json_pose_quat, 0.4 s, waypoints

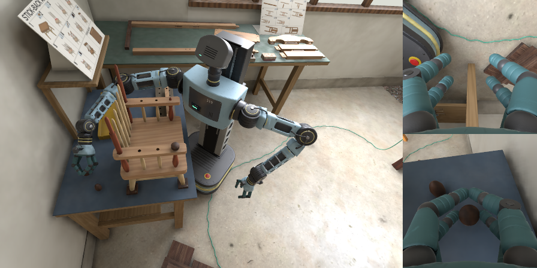R 698 -285 687, 63 43 -64, 57 -82 0, 0, tips 19 -8 130, 19 5 130, -19 20 131, -19 -22 131. L 197 380 444, 15 -15 -98, 71 71 0, 50, tips 19 33 131, 19 -33 131, -19 -33 131, -19 33 131. Base. Camera 807 381 1595, -56 -30 -77, -56 82 9
{"right": {"position": [0.698, -0.285, 0.687], "rotation": [0.125, -0.866, -0.270, -0.403], "gripper": 0.000, "thumb": [0.019, -0.008, 0.130], "index": [0.019, 0.005, 0.130], "middle": [-0.019, 0.020, 0.131], "ring": [-0.019, -0.022, 0.131]}, "left": {"position": [0.197, 0.380, 0.444], "rotation": [0.096, 0.381, 0.919, -0.041], "gripper": 0.050, "thumb": [0.019, 0.033, 0.131], "index": [0.019, -0.033, 0.131], "middle": [-0.019, -0.033, 0.131], "ring": [-0.019, 0.033, 0.131]}, "base": [0.000, 0.000, 0.000]}

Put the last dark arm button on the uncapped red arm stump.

{"right": {"position": [0.538, -0.337, 0.716], "rotation": [0.170, -0.831, -0.362, -0.387], "thumb": [0.019, -0.006, 0.129], "index": [0.019, 0.003, 0.129], "middle": [-0.019, 0.015, 0.130], "ring": [-0.019, -0.018, 0.130]}, "left": {"gripper": 0.049}}
